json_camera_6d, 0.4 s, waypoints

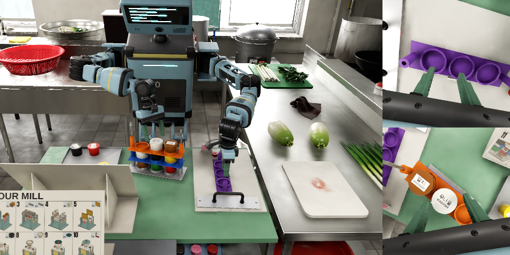R -156 36 1397, 16 95 26, -79 28 -54, 66. L 146 182 1402, -3 88 48, -4 -48 88, 46. Base. Camera 1733, 3 -88 -47
{"right": {"position": [-0.156, 0.036, 1.397], "rotation": [0.589, 0.117, -0.800, -0.793, 0.276, -0.543], "gripper": 0.066}, "left": {"position": [0.146, 0.182, 1.402], "rotation": [-0.999, -0.011, -0.046, -0.035, -0.479, 0.877], "gripper": 0.046}, "base": [0.000, 0.000, 0.000]}

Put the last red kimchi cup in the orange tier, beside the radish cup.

{"right": {"position": [-0.225, 0.028, 1.396], "rotation": [0.330, 0.256, -0.909, -0.938, 0.197, -0.285], "gripper": 0.066}, "left": {"position": [0.146, 0.183, 1.403], "rotation": [-0.999, -0.010, -0.046, -0.035, -0.481, 0.876], "gripper": 0.046}, "base": [0.000, 0.000, 0.000]}
